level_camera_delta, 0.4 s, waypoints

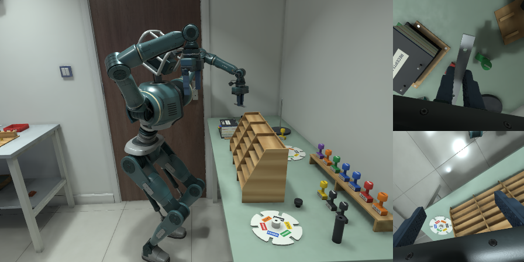R -22 180 1005, 0 100 0, 35 0 94, 110. L 284 421 1708, 1 100 0, 88 -1 47, 15. Base. Camera 594, -1 33 94, 100 4 0

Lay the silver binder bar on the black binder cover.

R500500500 L459505407500543500485 B500500500
